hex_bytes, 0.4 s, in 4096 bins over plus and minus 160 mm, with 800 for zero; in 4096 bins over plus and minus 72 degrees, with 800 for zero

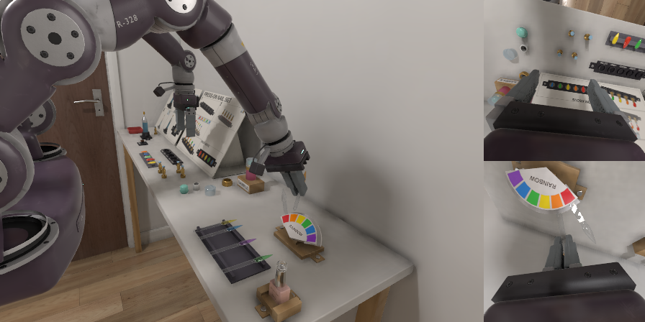R 151 280 602, 46 88 14, -76 31 58, 9. L -187 214 910, 0 100 0, -50 0 87, 94. Base. Camera 1231, 1 33 94, 100 -4 0

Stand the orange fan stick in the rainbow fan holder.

7FF8028388067FA7F7EB8800800800800800800000800800800
